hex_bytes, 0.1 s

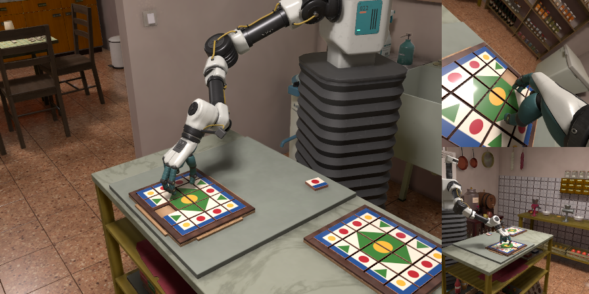R -138 682 1125, 0 100 0, -73 0 -68, 61, tips 15 9 124, 24 85 126, 6 84 125, -10 40 65, -21 39 60. Base. Camera 751, -1 45 90, 100 3 0

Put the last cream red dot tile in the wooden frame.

8CA7407FF80680674E5D4800800800800800800800800800800800800800800800800800800
